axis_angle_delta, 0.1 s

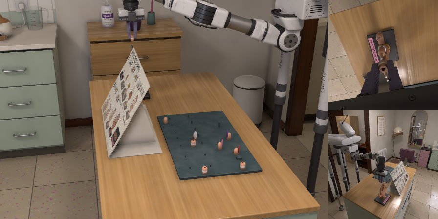R 801 -351 267, -1 0 -100, -99 17 1, 17. Base. Camera 1308 1527 825, -30 -85 -43, -94 33 0

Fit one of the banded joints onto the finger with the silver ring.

position: 0.3 -0.5 0.0; rotation: -0.20 -0.98 0.10 0.3; gripper: 0.0
